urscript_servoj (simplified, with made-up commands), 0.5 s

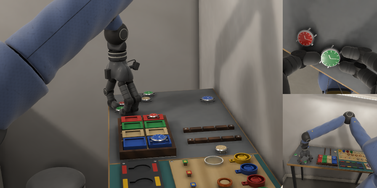R joints 124 4 -120 101 -57 28 -81, 694 136 3, 0 0 -100, -3 -100 0, 35, tips 0 -28 159, 15 30 160, -15 29 160. Torso joints 415. Base. Camera -156 -1076 550, 58 75 -32, 78 -62 -5
servoj([2.1628, 0.0648, -2.0885, 1.7689, -0.9978, 0.4878, -1.4218])
rq_move(196)
set_thumb([0.000, -0.028, 0.159])
set_index([0.015, 0.030, 0.160])
set_middle([-0.015, 0.029, 0.160])
set_torso([0.415])
set_base([0.000, 0.000, 0.0000])

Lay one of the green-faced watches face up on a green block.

servoj([2.1613, 0.0660, -2.0888, 1.7701, -0.9964, 0.4854, -1.4213])
rq_move(224)
set_thumb([0.000, -0.026, 0.157])
set_index([0.015, 0.025, 0.159])
set_middle([-0.015, 0.025, 0.159])
